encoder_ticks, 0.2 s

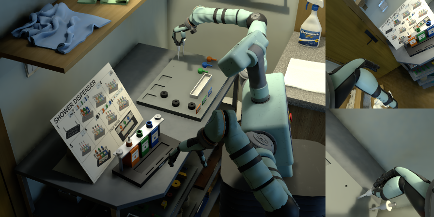R joints 94 119 -94 82 125 -48 9, 460 -659 126, 5 -2 -100, 96 -28 5, 4, tips 13 32 104, 20 47 105, 6 49 105. L joints 130 131 -62 128 156 -120 72, 301 382 315, 0 0 -100, -100 0 0, 81, tips 13 10 103, 18 -89 104, 3 -90 105. Torso joints 159. Base. Camera 203 1411 1329, 13 -78 -61, -99 -15 -2
3114,3401,974,2985,3467,1496,2152,4,13,32,104,20,47,105,6,49,105,3528,3543,1339,3505,3818,686,2868,81,13,10,103,18,-89,104,3,-90,105,159,0,0,2048

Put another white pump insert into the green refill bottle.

3114,3401,974,2985,3467,1497,2152,0,13,35,103,20,46,105,5,47,105,3528,3543,1339,3505,3818,686,2868,81,13,10,103,18,-89,104,3,-90,105,159,0,0,2048
